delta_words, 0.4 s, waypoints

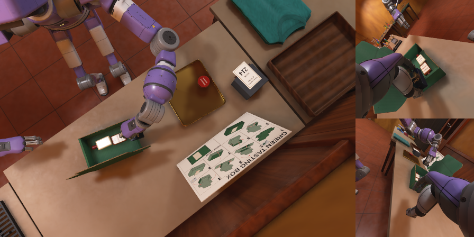R -612 1041 57, 17 98 3, 97 -17 18, 58, tips 15 11 124, 24 83 126, 6 83 125, -10 40 66. L -180 1044 107, 6 99 -16, 95 -1 32, 52, tips 15 -13 124, 23 -80 125, 6 -81 125, -10 -42 56. Base. Camera 1179, 0 99 15, 100 0 0

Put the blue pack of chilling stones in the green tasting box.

R right 0 open 1t500500500i500500500m500500500r500500500 L left 145 down 15 near 81 tipnear 1 ccw 4 close 15t501482497i499510499m499508499r500500500 B500500500
